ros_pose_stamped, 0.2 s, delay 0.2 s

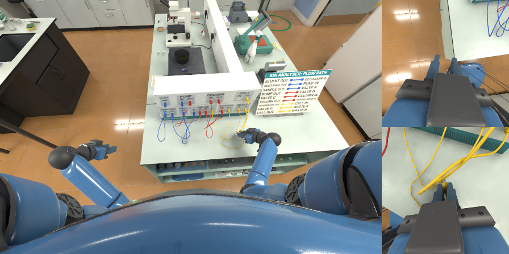R 494 -354 854, 57 37 -73, 54 -84 0, 13. L 382 360 1026, 48 -15 -87, -30 -95 0, 30. Base. Camera 96 -5 1669, 50 -4 -87, -8 -100 0
right_pose: {position: {x: 0.4939, y: -0.3544, z: 0.8539}, orientation: {x: -0.894, y: -0.262, z: -0.349, w: 0.104}}
right_gripper: {position: 0.0127}
left_pose: {position: {x: 0.3815, y: 0.3605, z: 1.0259}, orientation: {x: 0.955, y: -0.146, z: 0.256, w: 0.037}}
left_gripper: {position: 0.0295}
base: {forward: 0.0000, left: 0.0000, turn_left: 0.000}

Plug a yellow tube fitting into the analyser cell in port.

right_pose: {position: {x: 0.4801, y: -0.3586, z: 0.8599}, orientation: {x: -0.894, y: -0.262, z: -0.349, w: 0.104}}
right_gripper: {position: 0.0005}
left_pose: {position: {x: 0.3819, y: 0.3602, z: 1.0259}, orientation: {x: 0.955, y: -0.146, z: 0.256, w: 0.037}}
base: {forward: 0.0001, left: 0.0000, turn_left: 0.000}
